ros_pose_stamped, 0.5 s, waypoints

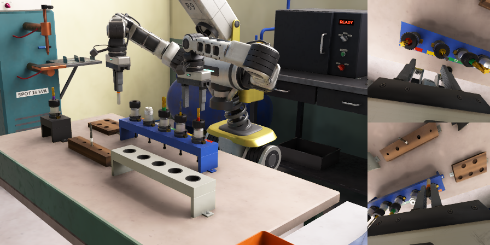R 389 -182 219, 1 0 -100, -13 -99 0, 11. L 273 111 191, 0 1 -100, 12 -99 -1, 63. Base. Camera 1236 1234 561, -61 -74 -28, -77 63 0
right_pose: {position: {x: 0.3889, y: -0.1819, z: 0.2191}, orientation: {x: 0.998, y: -0.063, z: 0.003, w: 0.000}}
right_gripper: {position: 0.0112}
left_pose: {position: {x: 0.2733, y: 0.1110, z: 0.1913}, orientation: {x: -0.998, y: -0.060, z: -0.001, w: 0.004}}
left_gripper: {position: 0.0631}
base: {forward: 0.0000, left: 0.0000, turn_left: 0.000}

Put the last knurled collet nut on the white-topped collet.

right_pose: {position: {x: 0.3246, y: -0.1776, z: 0.2319}, orientation: {x: 0.998, y: -0.068, z: 0.000, w: 0.002}}
right_gripper: {position: 0.0003}
left_pose: {position: {x: 0.2287, y: 0.0257, z: 0.1085}, orientation: {x: -0.993, y: -0.120, z: -0.001, w: 0.001}}
